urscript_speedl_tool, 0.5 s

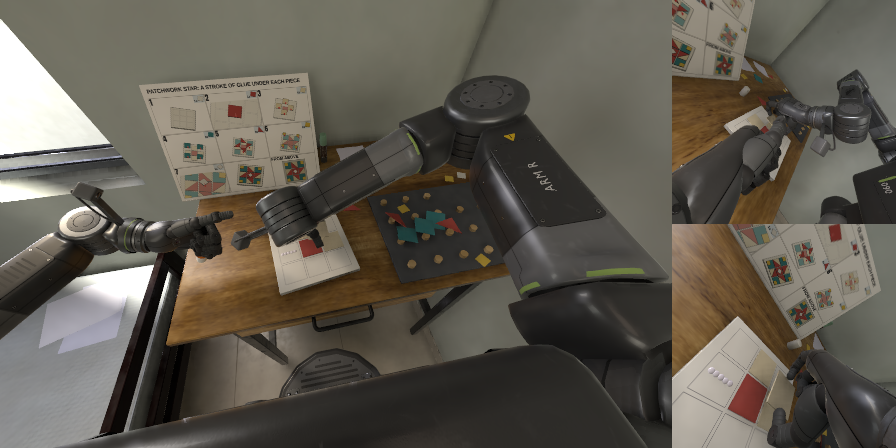R -43 443 324, 34 94 7, -24 1 97, 28, tips 16 18 107, 16 77 108, 7 45 63, -10 42 56, -22 41 51. L -210 363 209, 80 16 -58, -55 -20 -81, 0, tips 54 -100 78, 23 -47 56, 6 -37 55, -11 -35 50, -28 -39 63. Base. Head -10 52. Camera 1473, 0 79 61, 100 0 0

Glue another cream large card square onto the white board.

speedl(in_tool([0.106, -0.034, -0.013, -0.07, -0.03, -0.14]), a=5) # right
rq_move(223) # right
set_thumb([0.000, 0.000, 0.000]) # right
set_index([0.000, 0.000, 0.000]) # right
set_middle([0.000, 0.000, 0.000]) # right
set_ring([0.000, 0.000, 0.000]) # right
set_little([0.000, 0.000, 0.000]) # right
speedl(in_tool([0.000, 0.000, 0.000, 0.00, 0.00, 0.00]), a=5) # left
rq_move(255) # left
set_thumb([0.000, 0.000, 0.000]) # left
set_index([0.000, 0.000, 0.000]) # left
set_middle([0.000, 0.000, 0.000]) # left
set_ring([0.000, 0.000, 0.000]) # left
set_little([0.000, 0.000, 0.000]) # left
set_base([0.000, 0.000, 0.000])
set_head([0.00, 0.00])
